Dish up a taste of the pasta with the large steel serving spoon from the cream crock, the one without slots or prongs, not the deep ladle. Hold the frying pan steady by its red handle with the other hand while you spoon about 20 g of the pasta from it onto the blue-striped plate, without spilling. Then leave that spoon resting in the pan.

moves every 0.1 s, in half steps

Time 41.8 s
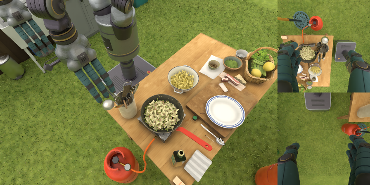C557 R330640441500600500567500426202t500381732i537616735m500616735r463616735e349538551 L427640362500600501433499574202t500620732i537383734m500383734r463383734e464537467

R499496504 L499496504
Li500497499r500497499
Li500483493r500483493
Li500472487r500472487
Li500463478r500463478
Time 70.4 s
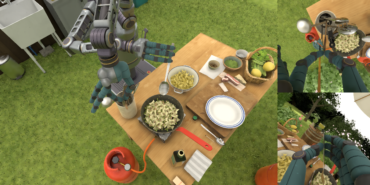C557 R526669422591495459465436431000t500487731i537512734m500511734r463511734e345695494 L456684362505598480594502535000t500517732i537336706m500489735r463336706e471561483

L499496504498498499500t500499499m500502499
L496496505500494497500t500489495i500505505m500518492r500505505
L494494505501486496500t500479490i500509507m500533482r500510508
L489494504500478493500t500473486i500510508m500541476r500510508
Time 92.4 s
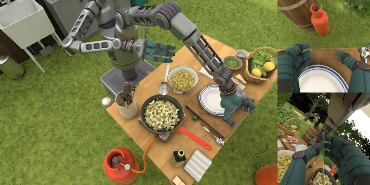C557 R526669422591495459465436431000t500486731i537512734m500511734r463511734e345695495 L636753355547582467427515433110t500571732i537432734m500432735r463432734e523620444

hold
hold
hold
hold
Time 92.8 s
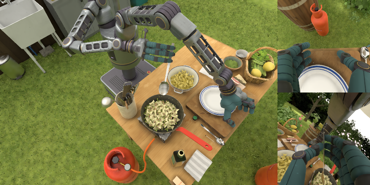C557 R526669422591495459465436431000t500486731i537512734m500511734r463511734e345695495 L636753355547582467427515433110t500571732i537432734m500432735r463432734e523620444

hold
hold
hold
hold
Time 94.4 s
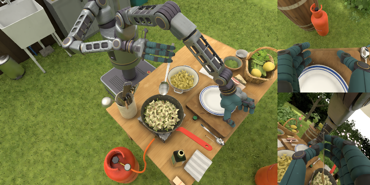C557 R526669422591495459465436431000t500486731i537512734m500511734r463511734e345695495 L636753355547582467427515433110t500571732i537432734m500432735r463432734e523620444

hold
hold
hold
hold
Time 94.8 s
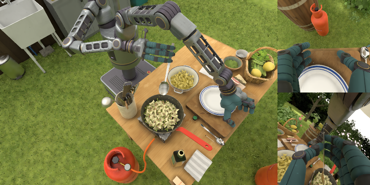C557 R526669422591495459465436431000t500486731i537512734m500511734r463511734e345695495 L636753355547582467427515433110t500571732i537432734m500432735r463432734e523620444

hold
hold
hold
hold
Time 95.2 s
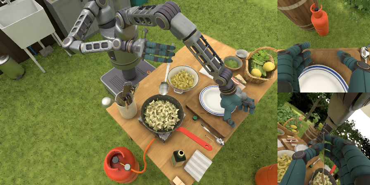C557 R526669422591495459465436431000t500486731i537512734m500511734r463511734e345695495 L636753355547582467427515433110t500571732i537432734m500432735r463432734e523620444

hold
hold
hold
hold
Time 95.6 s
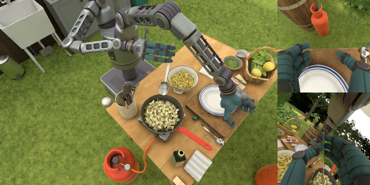C557 R526669422591495459465436431000t500486731i537512734m500511734r463511734e345695495 L636753355547582467427515433110t500571732i537432734m500432735r463432734e523620444

hold
hold
hold
hold
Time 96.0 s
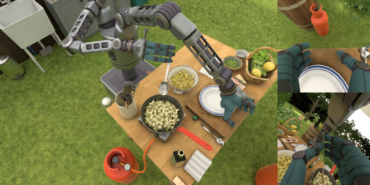C557 R526669422591495459465436431000t500486731i537512734m500511734r463511734e345695495 L636753355547582467427515433110t500571732i537432734m500432735r463432734e523620444

hold
hold
hold
hold
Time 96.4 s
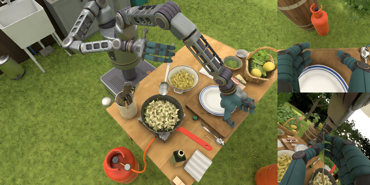C557 R526669422591495459465436431000t500486731i537512734m500511734r463511734e345695495 L636753355547582467427515433110t500571732i537432734m500432735r463432734e523620444

hold
hold
hold
hold
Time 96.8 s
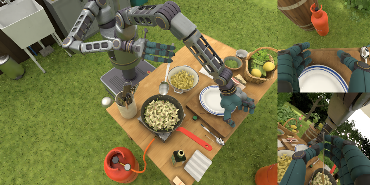C557 R526669422591495459465436431000t500486731i537512734m500511734r463511734e345695495 L636753355547582467427515433110t500571732i537432734m500432735r463432734e523620444

hold
hold
hold
hold
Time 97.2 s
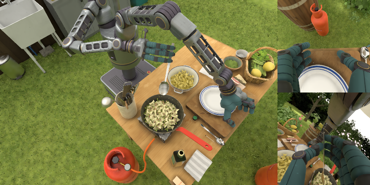C557 R526669422591495459465436431000t500486731i537512734m500511734r463511734e345695495 L636753355547582467427515433110t500571732i537432734m500432735r463432734e523620444

hold
hold
hold
hold
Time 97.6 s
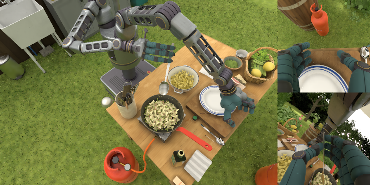C557 R526669422591495459465436431000t500486731i537512734m500511734r463511734e345695495 L636753355547582467427515433110t500571732i537432734m500432735r463432734e523620444

hold
hold
hold
hold
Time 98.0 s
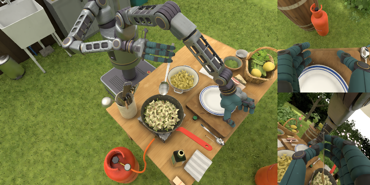C557 R526669422591495459465436431000t500486731i537512734m500511734r463511734e345695495 L636753355547582467427515433110t500571732i537432734m500432735r463432734e523620444

hold
hold
hold
hold
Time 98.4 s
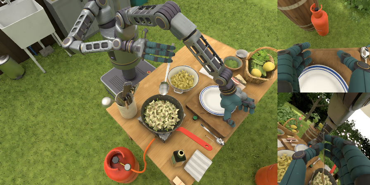C557 R526669422591495459465436431000t500486731i537512734m500511734r463511734e345695495 L636753355547582467427515433110t500571732i537432734m500432735r463432734e523620444

hold
hold
hold
hold
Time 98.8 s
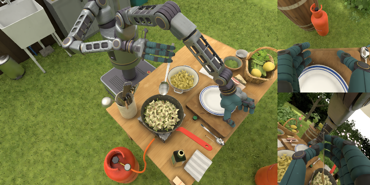C557 R526669422591495459465436431000t500486731i537512734m500511734r463511734e345695495 L636753355547582467427515433110t500571732i537432734m500432735r463432734e523620444

hold
hold
hold
hold
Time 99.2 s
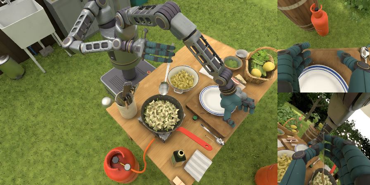C557 R526669422591495459465436431000t500486731i537512734m500511734r463511734e345695495 L636753355547582467427515433110t500571732i537432734m500432735r463432734e523620444

hold
hold
hold
hold
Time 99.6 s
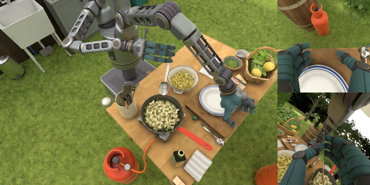C557 R526669422591495459465436431000t500486731i537512734m500511734r463511734e345695495 L636753355547582467427515433110t500571732i537432734m500432735r463432734e523620444

hold
hold
hold
hold
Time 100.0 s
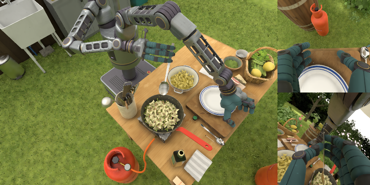C557 R526669422591495459465436431000t500486731i537512734m500511734r463511734e345695495 L636753355547582467427515433110t500571732i537432734m500432735r463432734e523620444

L500480503
L499462504
L497444513503500500500
L494442528506500502500
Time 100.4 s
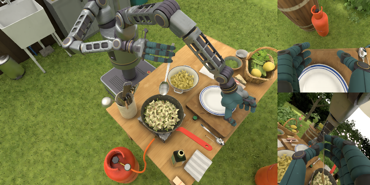C557 R527669422591495459465436431000t500486731i537512734m500511734r463511734e345695495 L636747356547582467427515434110t500571732i537432734m500432735r463432734e521616445

L488460554515498504500
L485480579519496505500
L479492590524494506500
L481492594525494507500
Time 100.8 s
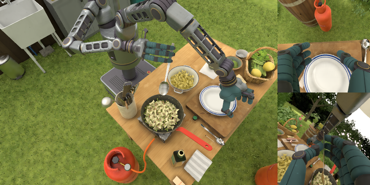C557 R526669422591495459465436431000t500486731i537512734m500511734r463511734e345695495 L633742370546586477428521434110t500571732i537432734m500432735r463432734e516608447

L479492590525494507500
L482498585524494506500
L489516557518496503500
L496534528510496503500
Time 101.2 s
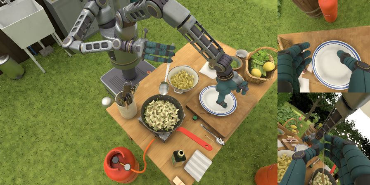C557 R526669422591495459465436431000t500486731i537512734m500511734r463511734e345695494 L629742385543590490429528436110t500571732i537432734m500432735r463432734e512605447

L501544506
L503540492504498501500e516544479
L503520487e515536484
L505504484e508530486
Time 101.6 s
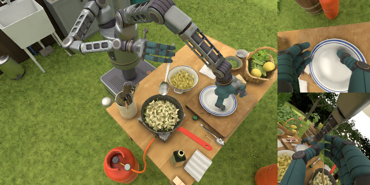C557 R527669422591495459465436431000t500486731i537512734m500511734r463511734e345695495 L630750385542590494429529436109t500570732i537432734m500432735r463432734e515611444

L503498480e507530485
L506498476e507530485
L506498476e505530484
L506498479e505530486
